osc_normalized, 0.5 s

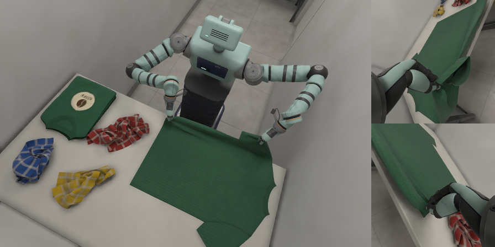R 503 -88 873, 0 0 -100, 94 34 -1, 0, tips 15 35 102, 18 47 105, 7 45 105. L 445 401 944, 0 0 -100, -91 42 0, 0, tips 12 -31 105, 19 -41 105, 3 -39 105. Base. Camera 1007 123 1898, -44 -10 -89, -41 91 10

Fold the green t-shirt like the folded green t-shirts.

[0.117, -0.001, 0.023, 0.000, 0.000, 0.000, 1.00, 0.000, 0.000, 0.000, 0.000, 0.000, 0.000, 0.000, 0.000, 0.000, 0.428, -0.002, 0.130, -0.002, 0.004, 0.065, 1.00, 0.000, 0.000, 0.000, 0.000, 0.000, 0.000, 0.000, 0.000, 0.000, 0.000, 0.000, 0.000]
